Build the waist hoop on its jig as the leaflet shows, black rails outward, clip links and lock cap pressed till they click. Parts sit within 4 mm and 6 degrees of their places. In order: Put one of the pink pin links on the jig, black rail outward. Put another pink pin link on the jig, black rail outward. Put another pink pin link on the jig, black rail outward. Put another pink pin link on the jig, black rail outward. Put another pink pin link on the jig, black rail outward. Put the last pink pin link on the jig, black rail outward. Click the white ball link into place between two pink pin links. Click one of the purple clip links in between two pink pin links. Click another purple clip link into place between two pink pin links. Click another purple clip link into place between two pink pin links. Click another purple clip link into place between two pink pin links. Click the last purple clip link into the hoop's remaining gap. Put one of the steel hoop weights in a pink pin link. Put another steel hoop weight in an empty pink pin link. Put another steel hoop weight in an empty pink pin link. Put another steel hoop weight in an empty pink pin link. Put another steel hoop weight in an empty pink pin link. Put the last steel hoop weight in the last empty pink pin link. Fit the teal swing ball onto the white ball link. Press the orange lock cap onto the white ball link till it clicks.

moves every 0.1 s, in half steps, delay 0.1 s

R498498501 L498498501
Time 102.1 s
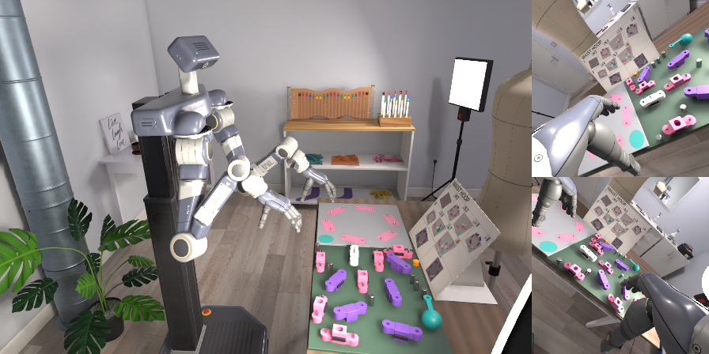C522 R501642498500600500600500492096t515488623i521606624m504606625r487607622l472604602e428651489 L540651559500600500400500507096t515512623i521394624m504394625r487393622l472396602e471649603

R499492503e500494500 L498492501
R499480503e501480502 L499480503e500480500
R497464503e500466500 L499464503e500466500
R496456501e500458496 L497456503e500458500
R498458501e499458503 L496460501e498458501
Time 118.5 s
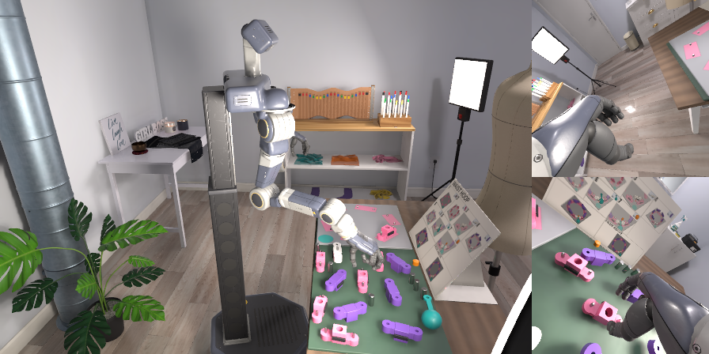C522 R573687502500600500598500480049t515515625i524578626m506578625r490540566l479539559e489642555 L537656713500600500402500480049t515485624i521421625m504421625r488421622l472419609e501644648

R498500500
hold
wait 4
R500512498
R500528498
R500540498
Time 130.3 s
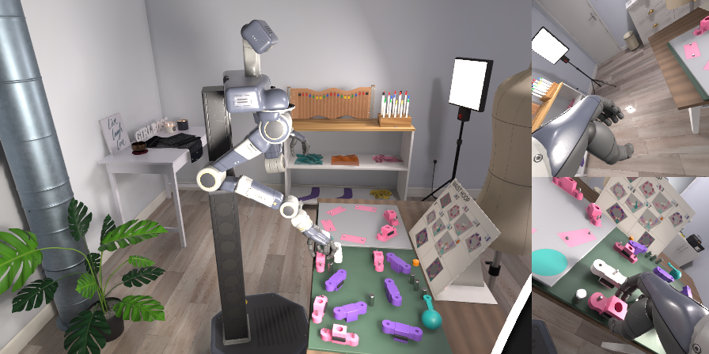C522 R540696533500600501598500481039t515520624i524574625m506574626r490540567l478539560e442616545 L537656713500600500402500480049t515485624i521421625m504421625r488421622l472419609e501644648

R498506500
R500504498t500504500i500496500m500495500
Rt500503500i500496500m500501500
Rt500503500i500496500
Rt500498500i500496500
Rt500508499i499496499m500495499r500500499l501500499
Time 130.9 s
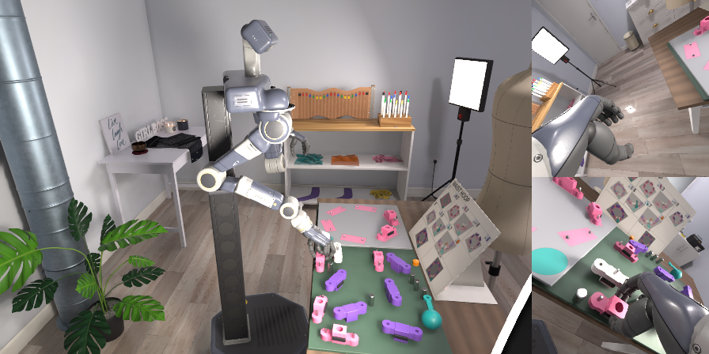C522 R540697533500600501598500481031t515524624i524569625m506570625r490540567l478539560e442616545 L537656713500600500402500480049t515485624i521421625m504421625r488421622l472419609e501644648

Rt501518495i499492497m500490497r500500497l501500497
Rt502527492i498489497m500487496
Ri499488497r500500497l501500497
Ri498487497m499488496r500500497l501500497
Rt503525492r500500497
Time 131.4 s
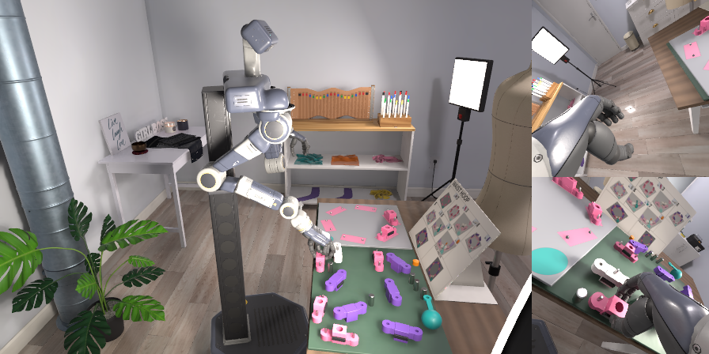C522 R540697533500600501598500481027t515526624i524568625m507568625r490540563l479539557e442616545 L537656713500600500402500480049t515485624i521421625m504421625r488421622l472419609e501644648

R500496500r500500497l500500498
R498476498
R500452500i499487496r500501497l500500498
R505424503500496500500
R512408510500486500500
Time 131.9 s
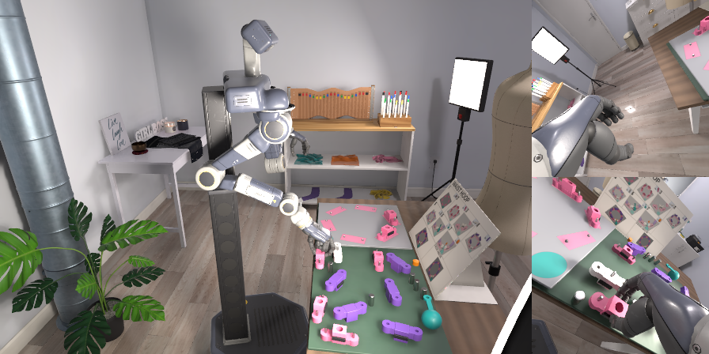C522 R540691533500600501598500481026t515526624i523567625m506567625r490540559l479539554e441615545 L537656713500600500402500480049t515485624i521421625m504421625r488421622l472419609e501644648

R538428534500462500500r500501498l500501499
R567460560500438500500
R581484571500424500500
R582496575500422502500r499501499l500501499e617594439
R582500577500424500500e631588484
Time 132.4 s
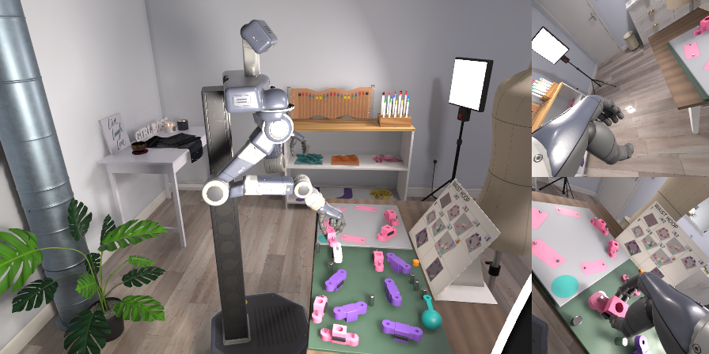C522 R553676545500600500597500524026t515526624i523567625m506567625r490541557l479540552e451625527 L537656713500600500402500480049t515485624i521421625m504421625r488421622l472419609e501644648

R580498578500424500500
R578500576500422500500
R575506572502426498500
R558532557502442498500
R539556536502462498500
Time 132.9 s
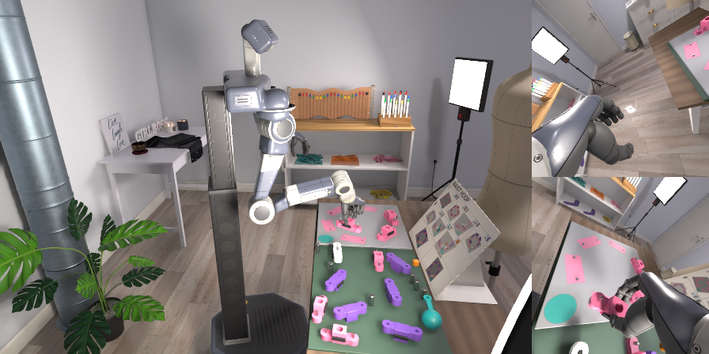C522 R575677565499600500557500582026t515526624i523567625m506567625r490542556l478541551e489644533 L537656713500600500402500480049t515485624i521421625m504421625r488421622l472419609e501644648

R517558515500482500500
R502544502
R497524496500500498500
hold
hold
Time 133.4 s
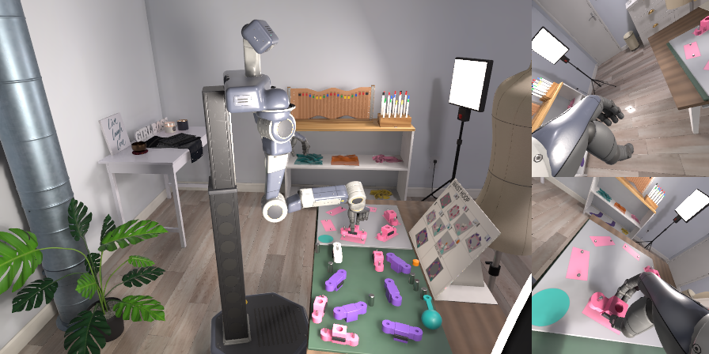C522 R580690571500600500542500591026t515526624i523567625m506567625r490542556l478541551e497645538 L537656713500600500402500480049t515485624i521421625m504421625r488421622l472419609e501644648

hold
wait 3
R498504500
R498510500502498500500t502525491r500501500l500501500
R498514500
R500514498
